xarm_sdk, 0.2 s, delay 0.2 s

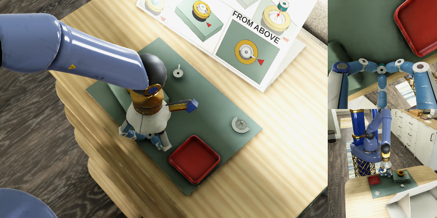R 467 -113 15, 0 0 -100, -100 -9 0, 20, tips 0 -19 132, 14 8 133, -15 9 132. Base. Camera 84 -344 933, 44 22 -87, 45 -89 0
arm.set_servo_cartesian([466.6, -113.2, 14.7, -179.9, 0.0, -84.6])
arm.set_gripper_position(117)
arm.move_thumb(0.0, -19.3, 132.4)
arm.move_index(14.5, 8.0, 132.6)
arm.move_middle(-15.2, 8.8, 131.9)
base.move(0.0, 0.0, 0.0)

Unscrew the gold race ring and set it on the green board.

arm.set_servo_cartesian([481.0, -100.8, 49.8, -179.8, 0.0, -87.0])
arm.set_gripper_position(362)
arm.move_thumb(0.0, -38.1, 141.0)
arm.move_index(34.7, 19.7, 142.3)
arm.move_middle(-34.6, 19.7, 141.8)
